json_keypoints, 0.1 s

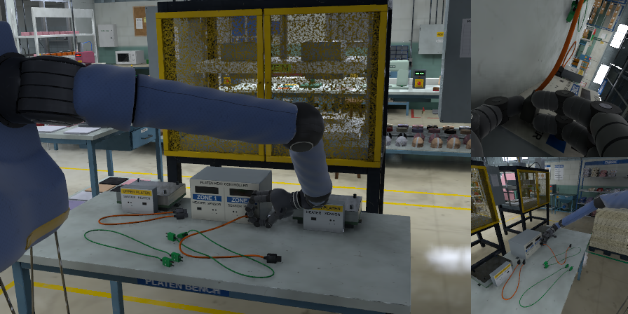R 831 -420 67, 11 95 -30, -23 32 92, 10, tips 0 -42 173, 15 -11 158, -15 -8 159. Base. Camera -831 -932 700, 92 31 -24, 31 -95 -3
{"arm": {"points": [817.2, -533.8, 103.3, 834.1, -425.0, 53.3, 827.3, -415.4, 80.7], "thumb": [0.0, -42.0, 172.7], "index": [15.2, -10.8, 157.6], "middle": [-15.2, -8.4, 159.4]}, "base": [0.0, 0.0, 0.000]}

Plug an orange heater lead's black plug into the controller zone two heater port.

{"arm": {"points": [822.6, -533.8, 104.2, 839.2, -423.4, 59.0, 834.2, -417.0, 77.3], "thumb": [0.0, -33.3, 170.6], "index": [15.2, -18.7, 154.5], "middle": [-15.2, -20.4, 149.4]}, "base": [0.1, -0.1, 0.000]}
